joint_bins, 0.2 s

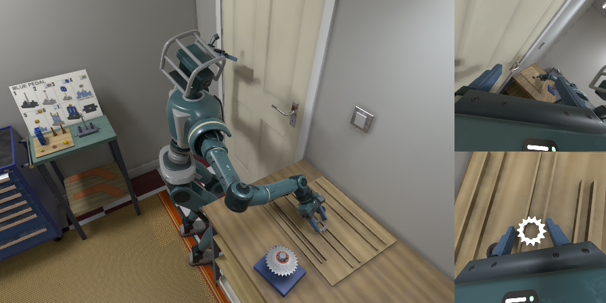R joints 74 89 -93 108 -139 66 89, 429 -566 34, 38 -52 -77, -80 -60 1, 63. L joints 21 49 56 129 -59 89 23, 286 310 409, 60 -80 -7, -71 -57 42, 110. Torso joints 322. Base. Camera -132 -1157 1063, 20 73 -66, 96 -27 -1

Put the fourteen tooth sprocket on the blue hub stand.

128 128 128 128 128 128 128 123 128 128 128 128 128 128 128 255 128 128 128 128
